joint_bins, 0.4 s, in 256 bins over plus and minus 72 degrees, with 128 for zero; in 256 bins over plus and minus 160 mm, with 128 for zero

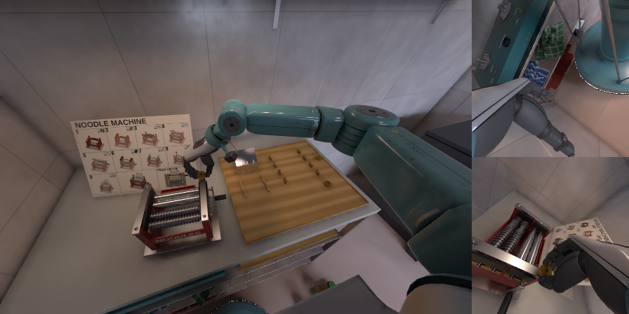R joints 91 30 -86 98 85 -54 -2, 496 -16 976, 0 0 -100, 36 93 0, 19, tips 15 28 124, 24 64 126, 6 62 125. L joints -55 20 0 110 0 -35 1, 25 337 610, -38 27 -89, -88 21 43, 96, tips 15 12 123, 21 -106 124, 4 -106 125. Torso joints 300. Base. Head -17 43. Camera 150 -25 1360, 69 -22 -69, -30 -95 0

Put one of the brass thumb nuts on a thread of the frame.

127 129 128 129 126 129 131 12 128 128 128 128 128 128 128 128 128 128 128 128 128 128 128 128 255 128 128 128 128 128 128 128 128 128 128 128 128 128 128 128
